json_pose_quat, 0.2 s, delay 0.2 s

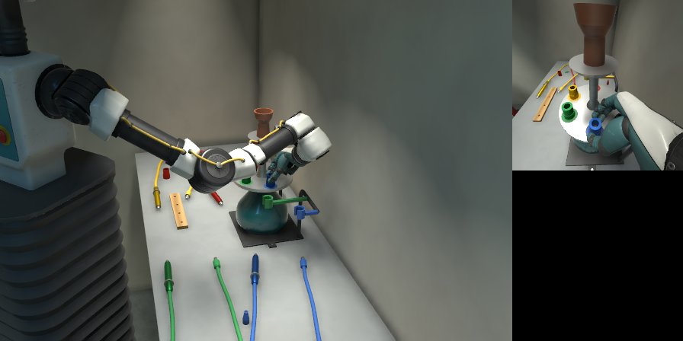R 477 -422 222, -23 49 -84, 90 43 0, 28, tips 15 25 124, 24 68 126, 6 67 125, -10 40 65, -21 39 59. Base. Camera -749 -1050 922, 78 44 -44, 49 -87 1
{"arm": {"position": [0.477, -0.422, 0.222], "rotation": [0.240, -0.511, -0.811, -0.153], "gripper": 0.028, "thumb": [0.015, 0.025, 0.124], "index": [0.024, 0.068, 0.126], "middle": [0.006, 0.067, 0.125], "ring": [-0.010, 0.040, 0.065], "little": [-0.021, 0.039, 0.059]}, "base": [0.000, 0.000, 0.000]}

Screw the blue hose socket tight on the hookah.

{"arm": {"position": [0.478, -0.421, 0.223], "rotation": [0.258, -0.415, -0.864, -0.121], "gripper": 0.027, "middle": [0.006, 0.068, 0.125], "little": [-0.022, 0.039, 0.059]}}
